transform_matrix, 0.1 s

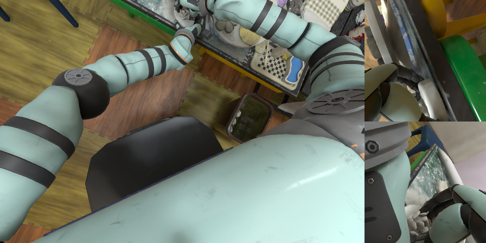R 567 -273 35, 11 -13 -98, 79 62 0, 34, tips 13 15 105, 17 63 106, 3 61 106. L 552 -274 16, 83 -4 -55, 5 100 0, 57, tips 13 -6 105, 17 -76 105, 3 -75 105. Camera 287 -27 596, -12 -17 -98, -35 -91 21
right matrix: -0.605 0.788 0.111 0.567 0.777 0.615 -0.135 -0.273 -0.174 0.004 -0.985 0.035; gripper: 0.034; thumb: 0.013 0.015 0.105; index: 0.017 0.063 0.106; middle: 0.003 0.061 0.106
left matrix: -0.549 0.049 0.835 0.552 0.027 0.999 -0.041 -0.274 -0.836 0.000 -0.549 0.016; gripper: 0.057; thumb: 0.013 -0.006 0.105; index: 0.017 -0.076 0.105; middle: 0.003 -0.075 0.105

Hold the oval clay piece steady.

right matrix: -0.606 0.788 0.109 0.567 0.777 0.615 -0.135 -0.273 -0.174 0.003 -0.985 0.033; gripper: 0.033; thumb: 0.013 0.014 0.105; index: 0.017 0.064 0.106; middle: 0.003 0.062 0.106
left matrix: -0.549 0.049 0.835 0.552 0.028 0.999 -0.040 -0.274 -0.836 0.001 -0.549 0.016; gripper: 0.042; thumb: 0.013 -0.017 0.104; index: 0.017 -0.069 0.105; middle: 0.003 -0.071 0.105
